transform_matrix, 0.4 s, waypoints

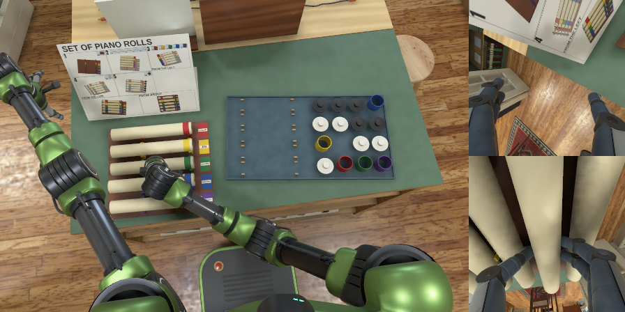R 450 298 66, -5 31 -95, -100 3 6, 37, tips 0 -27 145, 12 27 146, -12 26 146. L 746 586 195, 49 8 -87, -83 -26 -49, 126, tips 0 75 145, 12 -74 147, -12 -74 147. Base. Camera 159 47 1194, 30 -3 -95, -12 -99 0
right matrix: -0.050 -0.997 -0.052 0.450 -0.949 0.031 0.314 0.298 -0.312 0.065 -0.948 0.066; gripper: 0.037; thumb: 0.000 -0.027 0.145; index: 0.012 0.027 0.146; middle: -0.012 0.026 0.146
left matrix: 0.269 -0.832 0.486 0.746 -0.961 -0.263 0.082 0.586 0.059 -0.489 -0.870 0.195; gripper: 0.126; thumb: 0.000 0.075 0.145; index: 0.012 -0.074 0.147; middle: -0.012 -0.074 0.147
base: 0.000 0.000 0.000

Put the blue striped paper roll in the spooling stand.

right matrix: -0.059 -0.997 -0.057 0.450 -0.949 0.038 0.313 0.297 -0.310 0.072 -0.948 0.045; gripper: 0.022; thumb: 0.000 -0.026 0.144; index: 0.012 0.026 0.146; middle: -0.012 0.025 0.146
left matrix: 0.266 -0.833 0.485 0.746 -0.962 -0.261 0.080 0.586 0.060 -0.488 -0.871 0.195
